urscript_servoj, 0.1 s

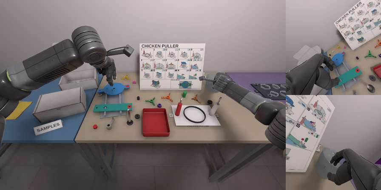R joints 78 32 -88 44 -160 37 -102, 764 -410 78, 43 -21 -88, 79 -38 48, 29, tips 15 25 124, 23 69 126, 6 69 125, -10 40 66, -21 39 60. L joints 90 42 -68 109 56 -97 68, 517 180 246, 5 1 -100, -98 -17 -5, 29, tips 15 -25 124, 24 -69 125, 6 -69 125, -10 -40 66, -21 -40 60. Torso joints 328. Base. Camera 87 7 548, 75 6 -66, 8 -100 0
servoj([1.3576, 0.5671, -1.5432, 0.7653, -2.7857, 0.6514, -1.7843]) # right
rq_move(179) # right
set_thumb([0.015, 0.025, 0.124]) # right
set_index([0.023, 0.069, 0.126]) # right
set_middle([0.006, 0.069, 0.125]) # right
set_ring([-0.010, 0.040, 0.066]) # right
set_little([-0.021, 0.039, 0.060]) # right
servoj([1.5669, 0.7338, -1.1932, 1.8939, 0.9860, -1.7004, 1.1797]) # left
rq_move(177) # left
set_thumb([0.015, -0.025, 0.124]) # left
set_index([0.024, -0.069, 0.125]) # left
set_middle([0.006, -0.069, 0.125]) # left
set_ring([-0.010, -0.040, 0.066]) # left
set_little([-0.021, -0.040, 0.060]) # left
set_torso([0.328])
set_base([0.000, 0.000, 0.0000])

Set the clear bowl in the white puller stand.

servoj([1.3570, 0.5671, -1.5435, 0.7631, -2.7855, 0.6499, -1.7851]) # right
rq_move(181) # right
set_thumb([0.015, 0.026, 0.124]) # right
set_index([0.023, 0.067, 0.126]) # right
set_middle([0.006, 0.068, 0.125]) # right
